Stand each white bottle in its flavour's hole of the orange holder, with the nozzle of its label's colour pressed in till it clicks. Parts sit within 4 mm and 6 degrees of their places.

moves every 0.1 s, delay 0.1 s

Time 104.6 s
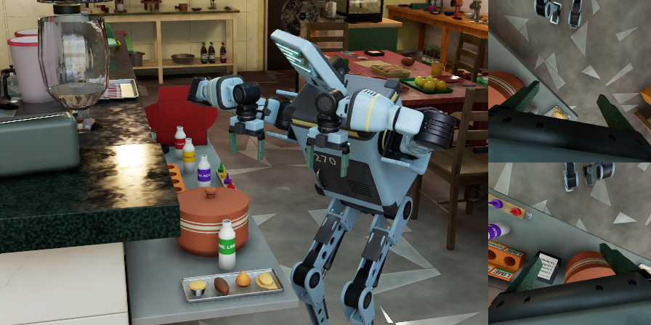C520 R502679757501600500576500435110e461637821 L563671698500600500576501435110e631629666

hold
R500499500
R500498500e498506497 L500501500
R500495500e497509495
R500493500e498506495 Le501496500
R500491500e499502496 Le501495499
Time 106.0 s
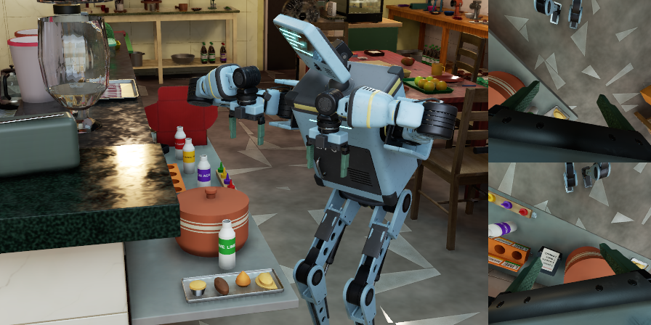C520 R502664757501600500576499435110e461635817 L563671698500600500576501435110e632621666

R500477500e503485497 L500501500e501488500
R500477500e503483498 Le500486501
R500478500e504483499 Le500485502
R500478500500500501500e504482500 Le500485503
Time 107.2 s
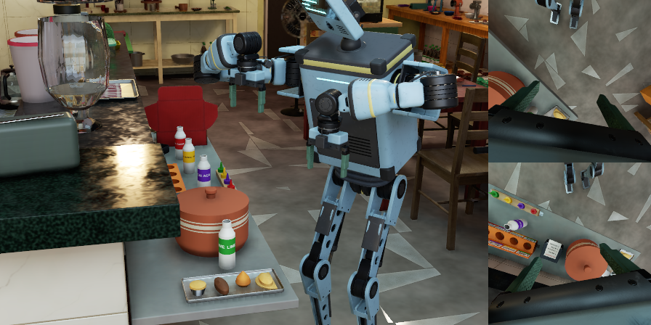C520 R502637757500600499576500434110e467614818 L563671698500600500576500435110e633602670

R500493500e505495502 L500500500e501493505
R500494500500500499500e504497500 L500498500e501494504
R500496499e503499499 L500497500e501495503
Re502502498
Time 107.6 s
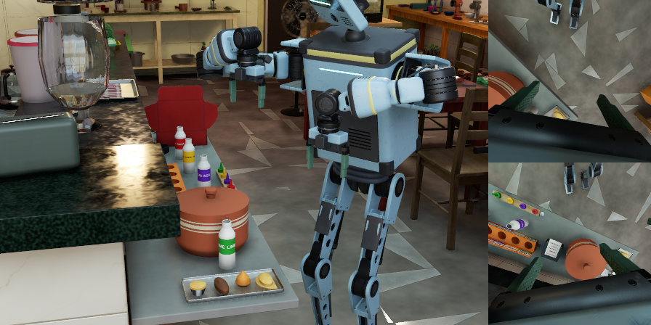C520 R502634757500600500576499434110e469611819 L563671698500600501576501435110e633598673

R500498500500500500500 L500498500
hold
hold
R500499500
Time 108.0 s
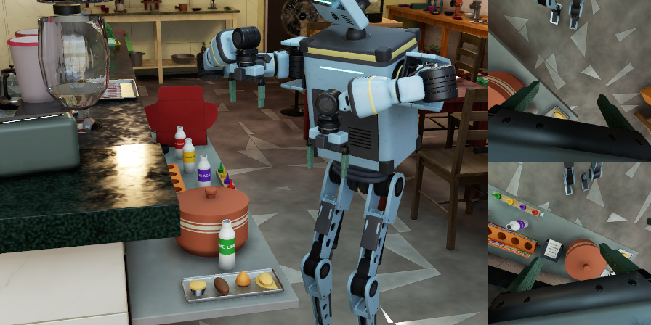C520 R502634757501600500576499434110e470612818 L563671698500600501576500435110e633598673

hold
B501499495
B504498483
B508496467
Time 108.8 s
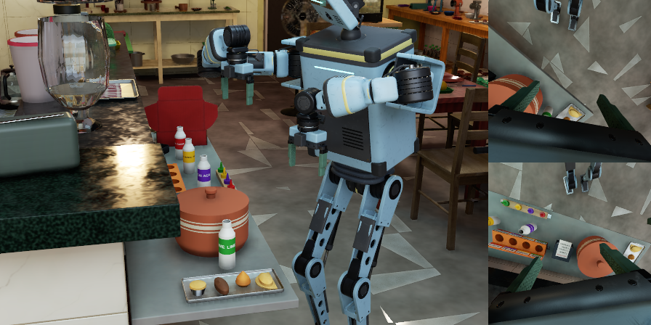C520 R492634769501600500566499425110e469612834 L545671702500600501566501425110e610598668

R500499501 B517492433
B515493440
B512494451
B508496465
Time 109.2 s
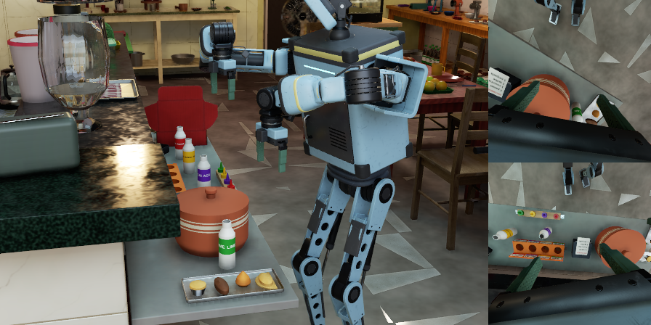C520 R480634788501600500549499413110e471612857 L518671713500600501550500413110e576598666

B504498481
hold
hold
hold
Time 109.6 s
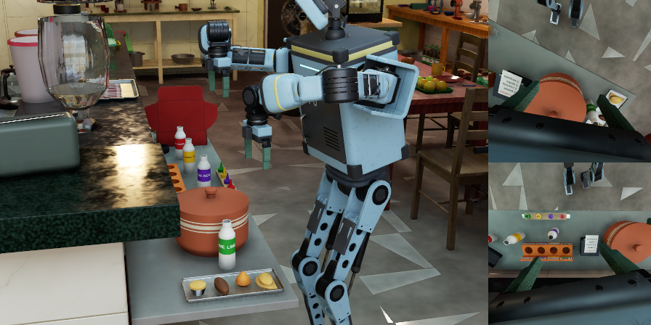C520 R478634796501600499543499410110e473612865 L510671718500600500544500410110e565598667

hold
hold
hold
hold
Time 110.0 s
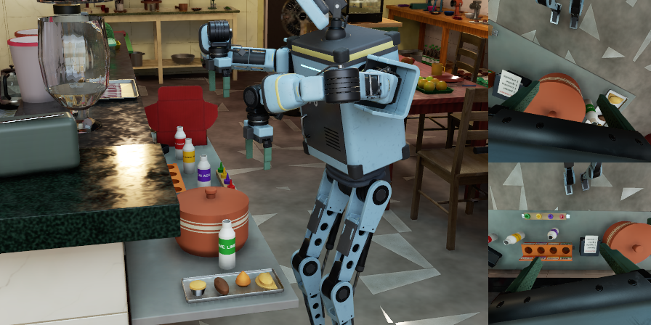C520 R478634795501600500544499410110e472612865 L511671717500600501544500410110e565598667

L496504490500498500460
R500500500 L490507480500495500460
L486510471500489500460
L483511466499484500460
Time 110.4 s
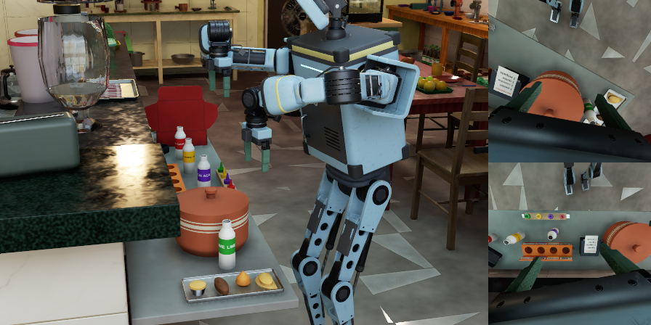C520 R478633795501600500544499410110e472612865 L509672713500600501547500412094e566599666

L483510465499482500467
L483507466500482500500
L484507467500482500500
L484507468500481501500
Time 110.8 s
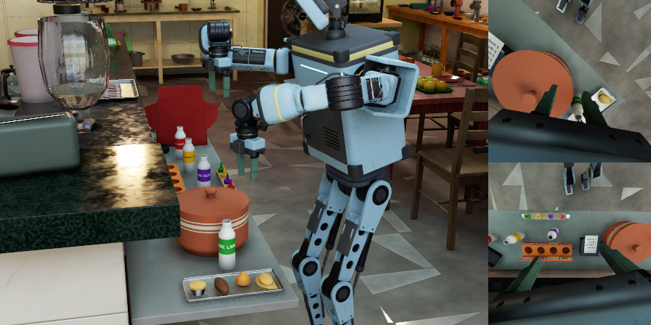C520 R478634795501600500544499410110e472612865 L502677698501600500568500427047e567603665

L484507468500481501500e496503502
L483507467499482500500
L482508465499482500500
L483511465500482500500
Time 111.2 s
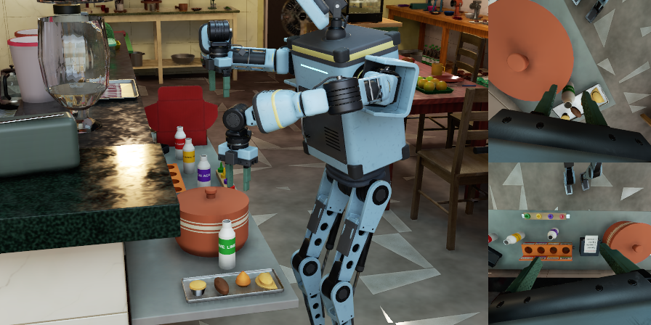C520 R478633795501600499544499410110e473612865 L495680684500600500586500449047e566605666

L483513467500486501500
L486514471499491501500
L492513482
L496510493500499500500
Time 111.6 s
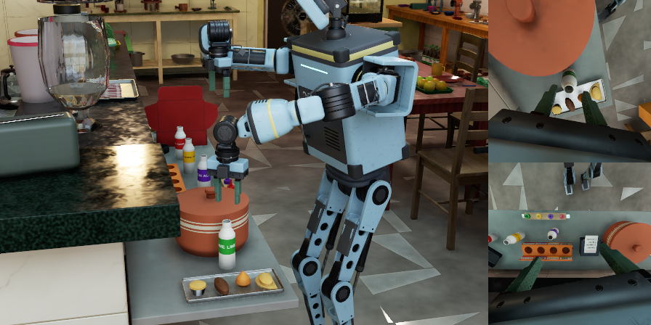C520 R478634795501600500544499410110e473612865 L488685669500600500595500468047e561610668

L498508498
L500507500
L500504500
L500501500
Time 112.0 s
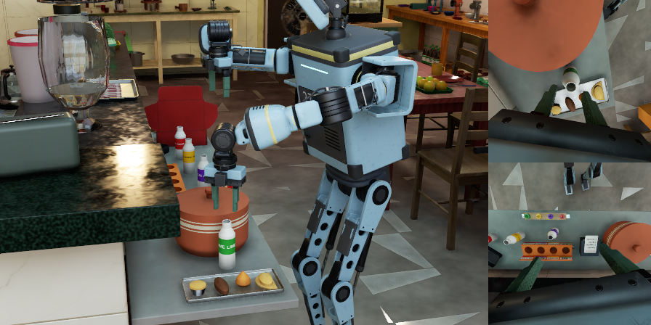C520 R478633795501600500544499410110e473612865 L487689667500600500595500469047e560613669

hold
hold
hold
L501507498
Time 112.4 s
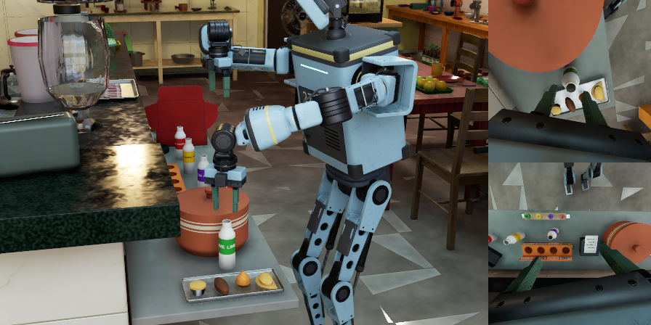C520 R478633795501600500544499410110e473612865 L487689667500600500595500469047e560613669

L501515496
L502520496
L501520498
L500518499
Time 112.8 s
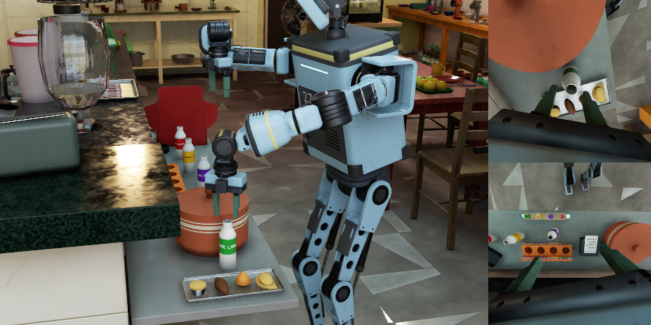C520 R478634795501600500544499410110e473612865 L487695666500600500595500469047e560616669

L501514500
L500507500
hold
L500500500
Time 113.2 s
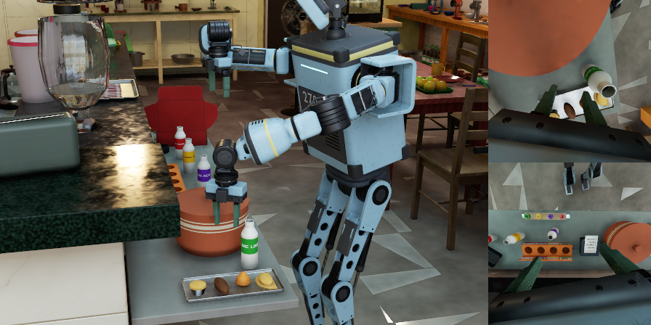C520 R478633795501600500544499410110e473612865 L487701666500600500595500469047e559619670

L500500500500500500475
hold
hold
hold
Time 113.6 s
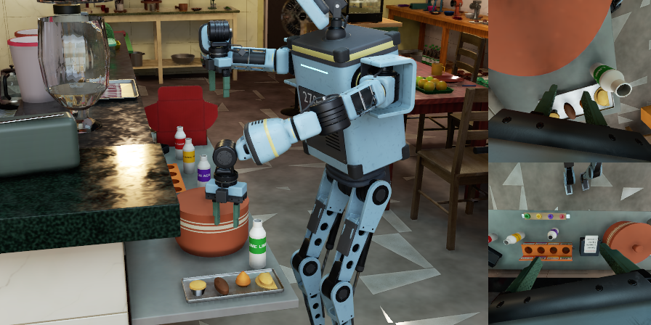C520 R478633795501600500544499410110e473612865 L487701666500600500595500469047e559619670

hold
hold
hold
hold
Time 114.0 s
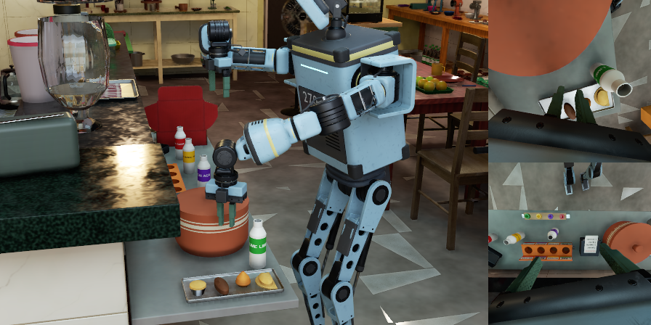C520 R478633795501600500544499410110e473612865 L487701666500600500595500469022e559619670

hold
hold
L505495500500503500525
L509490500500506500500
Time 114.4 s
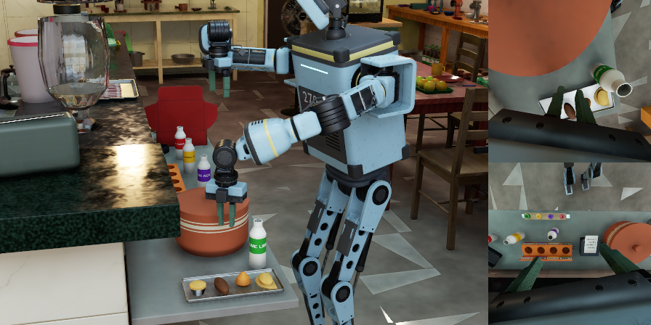C520 R478633795501600500544499410110e473612865 L487701666500600500595500469022e559619670

L510487500500511500500
L510486501500515500500
L509485501500517500500
L508485501500517500500e509488494
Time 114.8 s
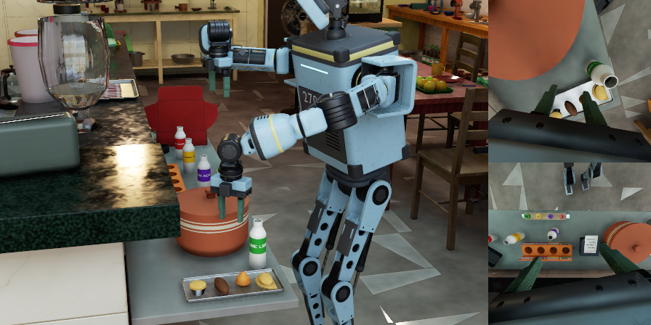C520 R478633795501600500544499410110e473612865 L491696666500600500589500454047e563616667

L507485501500518500500
L508486500500518500500
L508487500500518499500
L509487500500518499500
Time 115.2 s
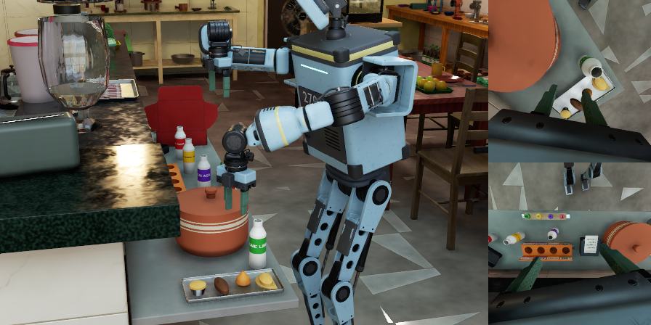C520 R478634795501600500544499410110e473612865 L495689667500600500574500432047e568611664

L510488501500518500500
L511490501500517500500
L513492501500517500500
L515495500500517500500
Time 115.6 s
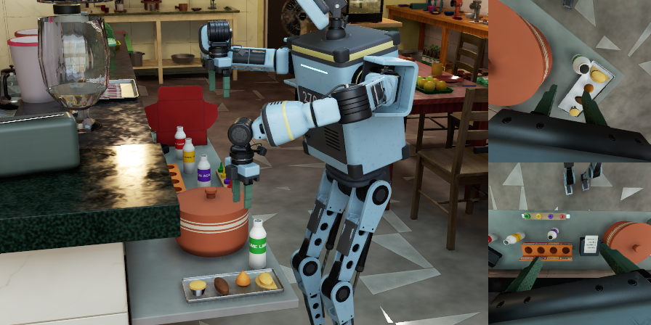C520 R478633795501600500544499410110e473612865 L499684667500600500553500415047e572609661

L517499500500518499500
L517502501501517499500
L516507501501513500500
L514510500500509500500
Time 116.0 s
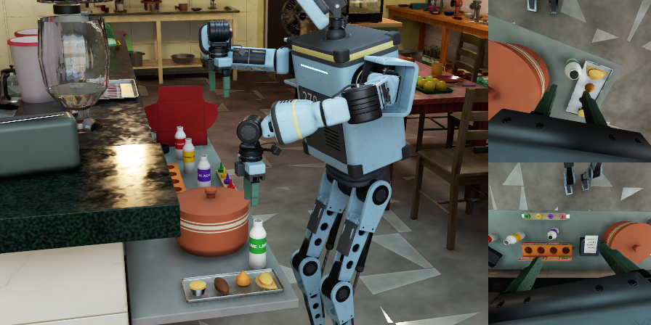C520 R478633795501600500544499410110e473612865 L506683667500600500529500404047e579608659

L510510500500505500500
L504509500
L501509500
L500507500
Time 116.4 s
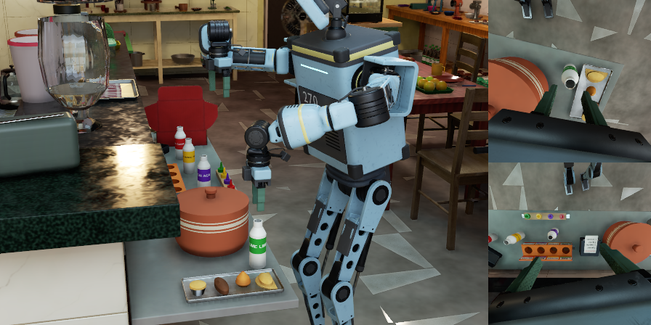C520 R478633795501600500544499410110e473612865 L510687667500600500520500402047e583610657

L500504500
hold
hold
hold
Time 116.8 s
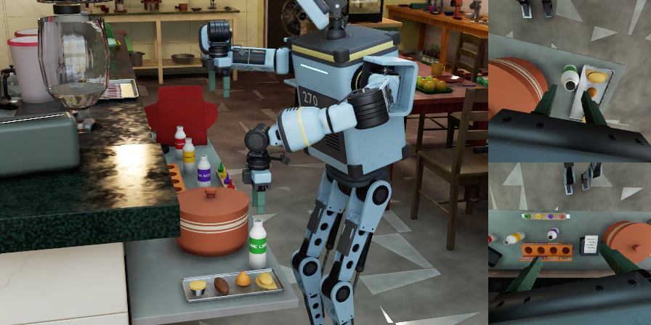C520 R478633795501600500544499410110e473612865 L510689668500600500520500402047e582611657

hold
L499507500e496499501
L499515499
L499520499
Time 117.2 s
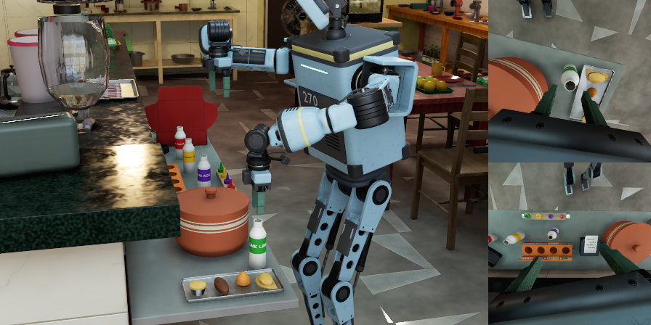C520 R478633795501600500544499410110e472612865 L510691668500600500520500402047e582611657

L499520500
L500517501
L500513500
L500507500
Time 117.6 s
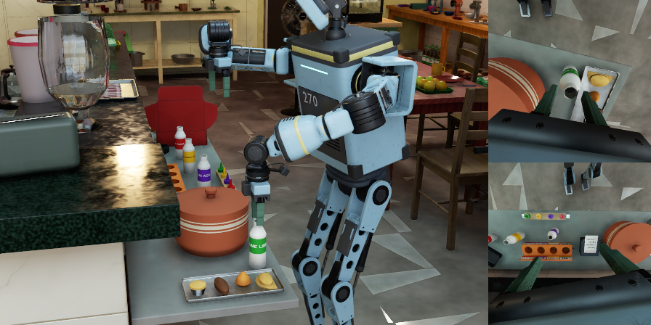C520 R478633795501600500544499410110e472612865 L510699667500600500520500402047e580614658

hold
hold
L500500500500500500475
hold
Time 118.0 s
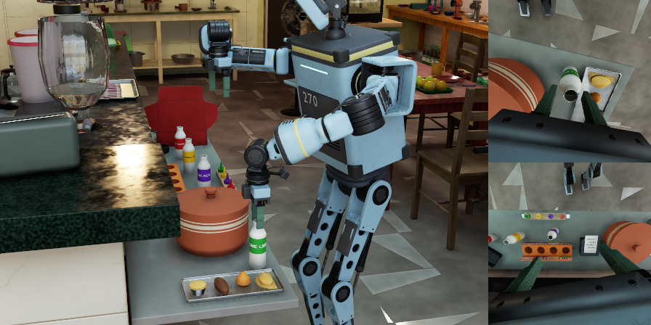C520 R478633795501600500544499410110e472612865 L510701667500600500520500402047e579615658

hold
hold
hold
L500500500500500500496
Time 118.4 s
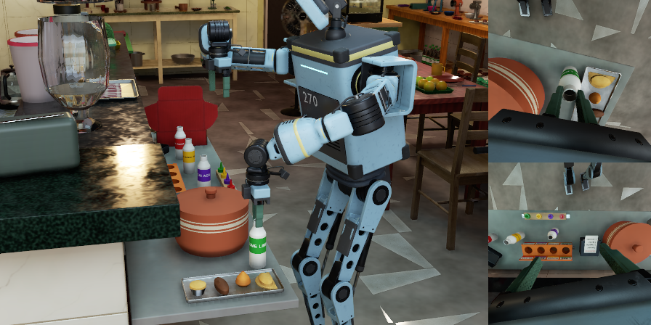C520 R478633795501600500544499410110e472612865 L510701667500600500520500402025e579615658

hold
hold
L504490500
L509478501
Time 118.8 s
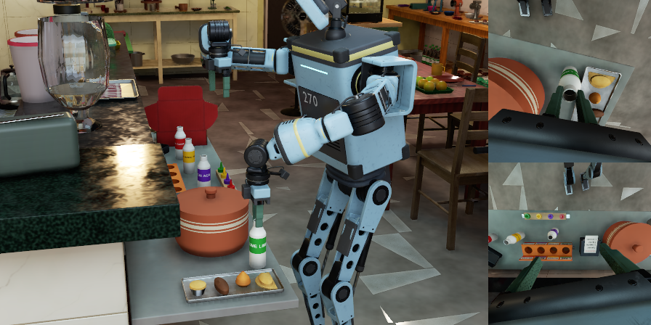C520 R478633795501600500544499410110e472612865 L510701667500600500520500402025e579615658

L519468504
L531464506
L538463507
L542464507500500499500
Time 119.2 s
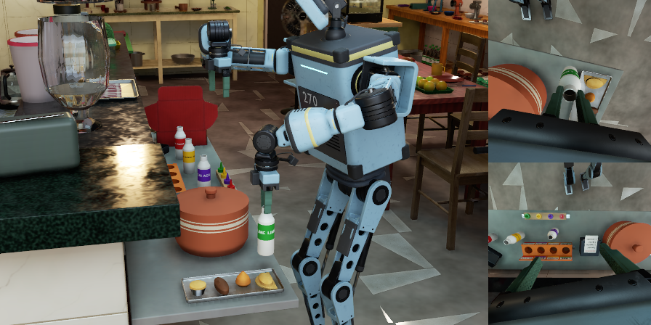C520 R478633795501600499544499410110e472612865 L518688669499600500520500402025e590610655

L543466508e544489496
L544466508e546493498
L544466508e545496501
L544468509
